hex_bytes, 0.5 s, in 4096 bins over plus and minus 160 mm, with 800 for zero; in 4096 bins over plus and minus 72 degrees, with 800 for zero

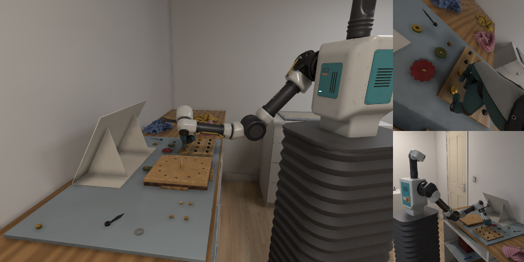R -60 396 1043, 0 100 0, 8 0 100, 18, tips 16 24 106, 17 70 108, 6 44 75, -10 40 66, -21 39 60. Base. Camera 434, 0 28 96, 100 0 0

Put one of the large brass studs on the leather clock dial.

81B7D18F0800800800E3380D84180080F7A5801800800800800800800800800800800800800
